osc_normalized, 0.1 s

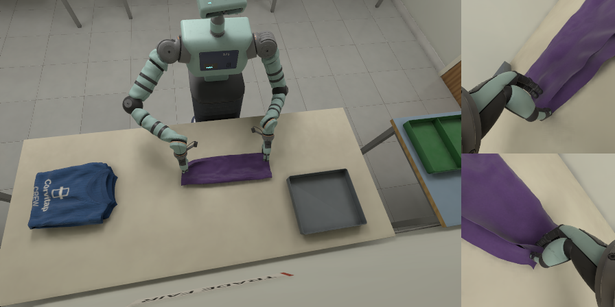R 501 -228 17, -25 3 -97, 96 -8 -26, 0, tips 14 36 102, 17 48 104, 3 48 104. L 494 208 15, 10 0 -100, -99 4 -10, 33, tips 12 -17 104, 17 -62 105, 3 -62 105. Base. Camera 955 -130 1202, -39 12 -92, 15 99 6

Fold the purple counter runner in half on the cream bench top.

[-0.004, 0.002, 0.005, 0.003, 0.020, 0.000, 1.00, 0.000, -0.025, 0.019, 0.003, 0.019, 0.015, -0.006, 0.013, 0.006, -0.002, 0.005, -0.002, 0.002, 0.014, 0.000, 0.16, 0.000, 0.000, 0.000, 0.000, 0.000, 0.000, 0.000, 0.000, 0.000, 0.000, 0.000, 0.000]
